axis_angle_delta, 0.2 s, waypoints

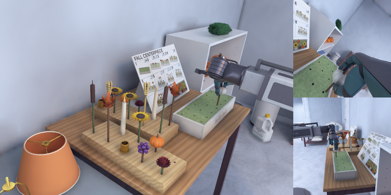R 479 -377 169, -14 -35 -93, -35 -85 38, 40, tips 15 17 122, 24 72 123, 6 72 123, -8 30 71, -17 31 63. Base. Camera 647 707 579, 14 -89 -42, -98 -20 9

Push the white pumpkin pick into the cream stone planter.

position: 0.3 -0.2 -0.6; gripper: 2.6; thumb: 0.0 0.6 -0.1; index: 0.0 -0.2 0.0; middle: 0.0 -0.4 -0.1; ring: 0.0 0.0 -0.1; little: 0.1 0.0 0.0
base: 0.0 0.0 0.0
